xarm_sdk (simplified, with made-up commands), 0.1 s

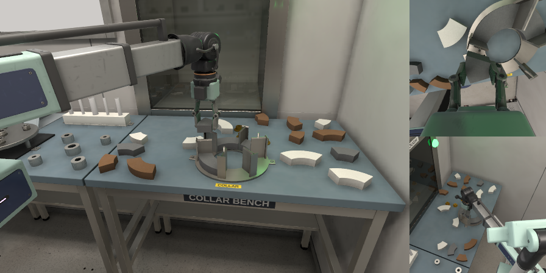R 453 564 879, 0 0 -100, 97 -23 0, 45. Base. Camera 563 -109 1174, -15 88 -45, 99 15 -4
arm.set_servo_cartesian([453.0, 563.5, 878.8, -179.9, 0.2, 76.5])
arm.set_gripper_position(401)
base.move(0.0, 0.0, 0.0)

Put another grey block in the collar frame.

arm.set_servo_cartesian([453.0, 563.6, 875.7, -179.8, 0.2, 76.5])
arm.set_gripper_position(294)
